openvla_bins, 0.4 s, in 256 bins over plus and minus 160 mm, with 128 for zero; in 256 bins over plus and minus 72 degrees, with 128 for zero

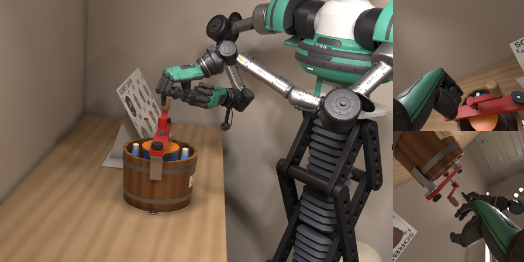R -40 -119 1630, -95 -32 -6, -5 31 -95, 38, tips 15 20 125, 24 73 126, 7 73 125, -10 40 66, -21 39 59. L -87 -81 1459, -41 86 29, 90 32 31, 0, tips 21 -44 80, 17 -48 125, 6 -44 74, -10 -40 66, -22 -39 59. Base. Camera 645, 8 -95 -29

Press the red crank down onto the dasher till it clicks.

128 128 128 128 128 128 103 128 128 128 128 128 128 128 128 128 128 128 128 128 128 128 125 139 134 128 127 128 0 128 128 128 128 128 128 128 128 128 128 128 128 128 128 128 128 128 128
